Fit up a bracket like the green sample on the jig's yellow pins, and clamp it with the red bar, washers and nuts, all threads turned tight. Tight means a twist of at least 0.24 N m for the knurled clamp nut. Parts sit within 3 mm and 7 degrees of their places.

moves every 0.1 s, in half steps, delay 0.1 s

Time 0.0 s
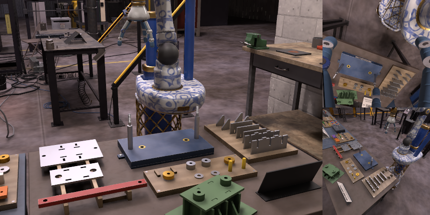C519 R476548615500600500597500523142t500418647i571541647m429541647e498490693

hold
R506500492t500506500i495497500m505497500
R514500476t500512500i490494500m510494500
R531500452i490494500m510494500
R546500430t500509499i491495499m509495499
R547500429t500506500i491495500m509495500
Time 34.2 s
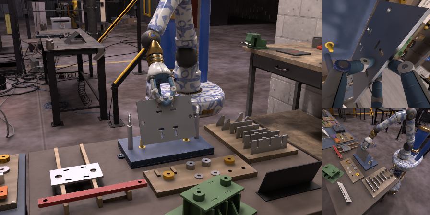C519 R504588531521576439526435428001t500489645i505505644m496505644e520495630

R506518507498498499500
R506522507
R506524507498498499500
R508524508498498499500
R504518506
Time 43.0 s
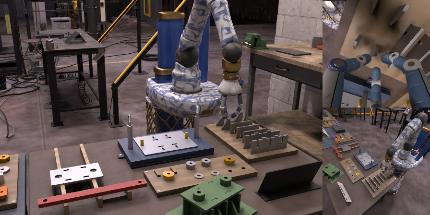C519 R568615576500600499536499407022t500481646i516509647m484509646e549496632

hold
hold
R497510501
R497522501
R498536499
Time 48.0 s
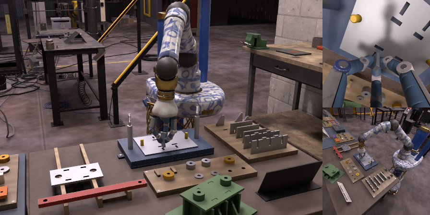C519 R502619526496600497594505535001t500487646i506504645m495503646e517519599

hold
R500500500
R500504500504498502500
R501506498506496502500
R503510499506496502500
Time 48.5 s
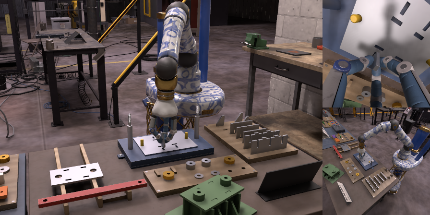C519 R502619526496600497593505536001t500487646i506504645m495503646e516520599

R502510501
R500510500
R500508500499498502500
R500506500
R500502500500500500500
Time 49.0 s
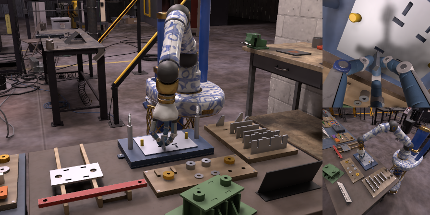C519 R503622525495600499592505538001t500487646i506504645m495503646e517522597

hold
hold
Rt500511495i487492492m513492491
R500498500t500504498i496497497m505497497e509498499
R500496500t500499500i501500500m499500500
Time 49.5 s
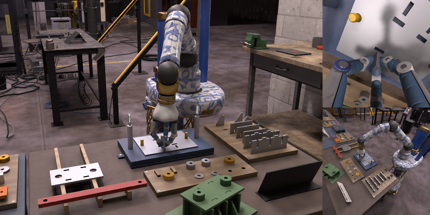C519 R503622525495600499592505538002t500487646i506504645m495503646e517522597

R502494501t500499500i501501500m499501500
R499486502t500499500i501501500m498501500
R500478500t500498499i502501499
R500468500t500495500i506503500m494503500
R500462500t500493500i509504501m490505500
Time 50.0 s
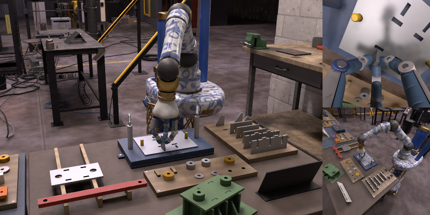C519 R503619525495600499592505538008t500483646i508506645m492505646e518521597

R500462500t500495500m491505500
R499470502t500499500
Rt500502500
R500494500i501501500
hold
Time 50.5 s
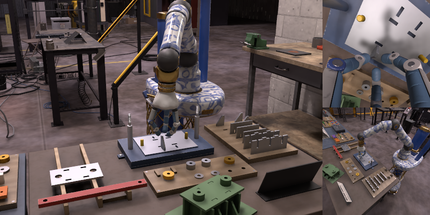C519 R503612526495600499592505538024t500479646i516509647m483510646e518518600

hold
R500486504500508500500i501500500
R501474513498518499500t500501500i500499500m501499500
R508472542498532499500t500503499i496497498m504498499
R519480575499544497500t500501500i499500500m501500500
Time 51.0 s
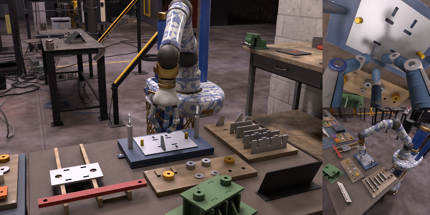C519 R503608528495600499595505530023t500481646i517510647m483510646e519516601

R533490594499550497500
R540498597499552497500
R552502593501552498500m499500501
R560502590501554498500
R571502584501554498500
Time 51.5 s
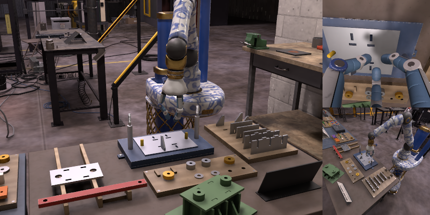C519 R513607551497600498599503485021t500481646i516510646m484510646e526502618

R577502580501554498500
R583502571502552496500
R585502566502552496500
R589504561501552498500
R593504558501550498500
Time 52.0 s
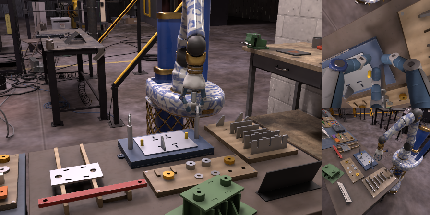C519 R533608570498600499580501440021t500481646i516510646m483509647e533494633

R596502555502550496500
R597504549502550496500
R592512545502550496500
R583520539501548498500
R556526526501538498500
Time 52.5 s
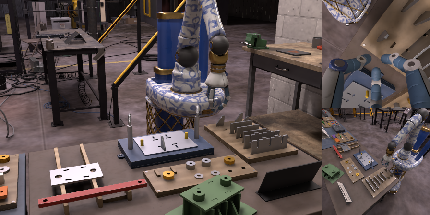C519 R558610584499600499546499411021t500481646i516510646m483509647e539492640

R529528514501526498500
R509518504
R502506501501504498500
hold
hold
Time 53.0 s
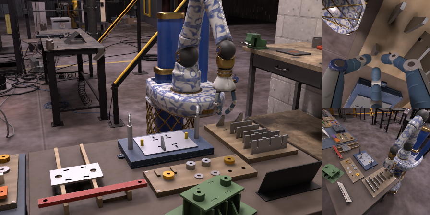C519 R563615587500600500531500405021t500481646i516510646m483509647e543493638

R500510500500494500500
R500524500500492500500
R500538500500492500500
R500546500t500502500i498498500m503499500
R499544502t500505500i496497500m505497500
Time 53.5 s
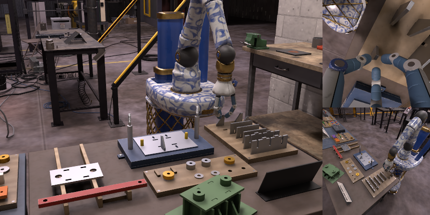C519 R564620586500600500535500406021t500481646i516510646m483509647e544494635

R499534502
R500518500t500505500i496498500m505497500
Rt500505500i496498500m505497500
Rt500501500i496498500m505497500
Rt500499500i498498500m505497499
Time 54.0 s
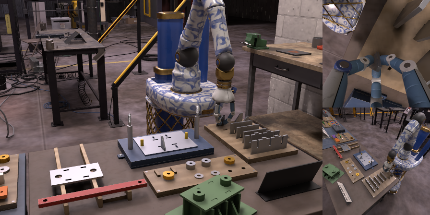C519 R564627587500600500535500406009t500487647i511507647m489507647e547497629

Rt500505498i496497498m505496497
Rt500512494i490493493m510493492
Rt500518491i484490489m515490489
Rt500517491i485490489m514489489
Ri487490490
Rm512489491
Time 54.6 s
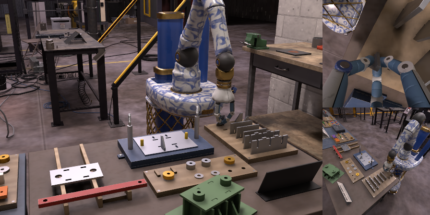C519 R564627587500600500535500406002t500488646i506505645m495505645e547497629

R500498500
R500486500500498500500i488489491
R498470499500496500500
R494454498500486500500
R490444494500476500500i489489491m511488491
R479440489500468500500
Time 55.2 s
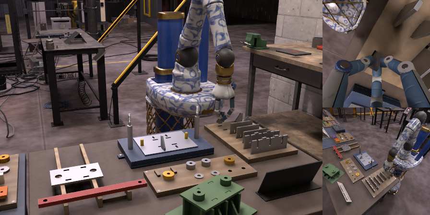C519 R563621586500600500540500408002t500488646i506505645m495505645e545495634

R466444484500462500500
R452456476499460502500i486491490m515490489
R441470471499462502500
R430482465499462502500
R421490461499462502500
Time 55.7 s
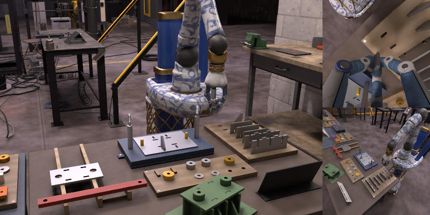C519 R553608581500600499567499426002t500488646i506505645m495505645e538491641

R418496457501462503500
R420498454499462502500
R424498449498460504500
R430498445498460504500
R436500441498462504500
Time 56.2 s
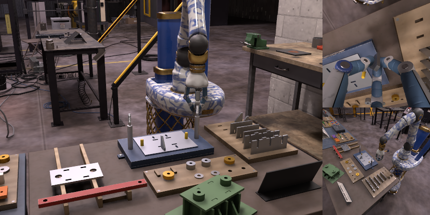C519 R532607569499600498589500454002t500488646i506505645m495505645e533493634

R442500437499462502500
R450500432499460502500
R459500427498460504500
R468500420498462504500
R479502415499462502500
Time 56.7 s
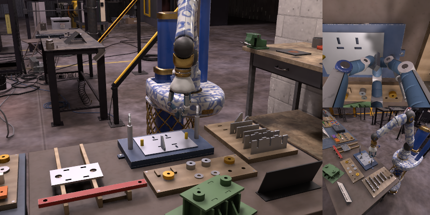C519 R518607552498600498599502488002t500488646i506505645m495505645e527500621

R486510418499462502500
R494520426497462503500
R498536443497462503500
R501550461499464502500
R501550481499474502500
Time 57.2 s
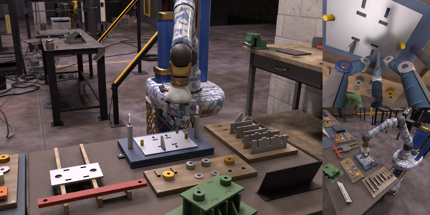C519 R514611533497600497597504522002t500488646i506505645m495505645e524511606

R500540494497484501500
R500520500
hold
hold
hold
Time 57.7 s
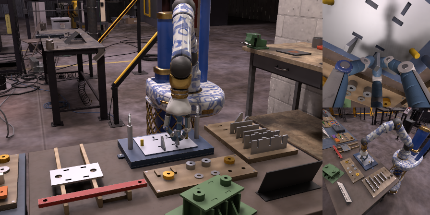C519 R514619530496600496593505535002t500488646i506505645m495505645e522515602

hold
R500500500
R500504500504500502500
R500508500505502504500
R501510498
R500508500
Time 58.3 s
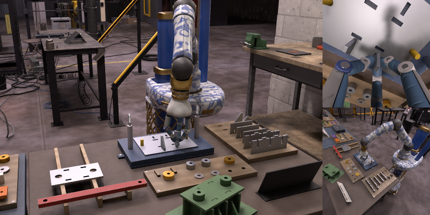C519 R514620530495600498594506535002t500488646i506505645m495505645e523516601

R500508500
R500510500
hold
hold
hold
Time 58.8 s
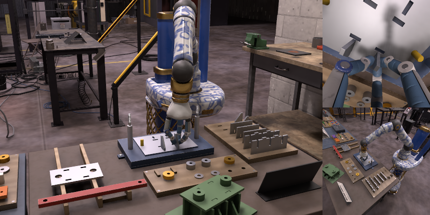C519 R514622530495600498594506534002t500488646i506505645m495505645e523517600

Rt500508496i493495495m508494495
R500498500t500501500i499500500m501500500
R500496500t500499500i501500500m499500500
R500494500t500499500i501501500m498501500
R500488500t500498499i502501499
R500478500t500498499i502501499m498501499
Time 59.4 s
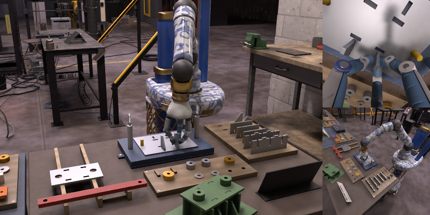C519 R514622530495600498594506534006t500486647i508506645m493506646e523517600

R500466500t500493499i507503500m491504500
R500460500t500494500i508503502m491504501
R500464500t500496500
R500472500m496501501
R500484500
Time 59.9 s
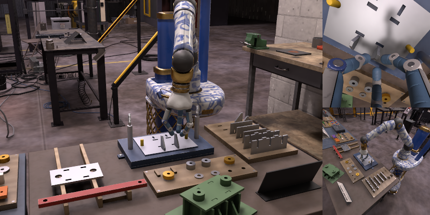C519 R514613530495600498594506534022t500480646i516510646m485510646e523514603

Ri501500500
Ri501500500
hold
R502498501
R506484500500508500500
R516472502501518498500t500501500
R548472505499532497500t500503499i495497498m504497498e535488510
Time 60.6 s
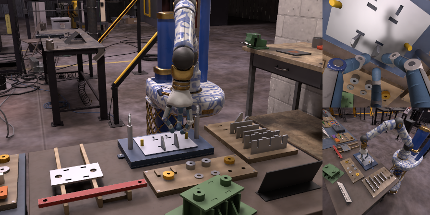C519 R515611530495600498594506532023t500480646i517510646m484510646e524513604

R583482509499542497500t500501500i499500500m500500501
R603492517498546499500t500504499i494497498m505497498
R607500529499548497500t500500501i502501501m498501501
R602502540499550497500
R601502548499550497500t500498501
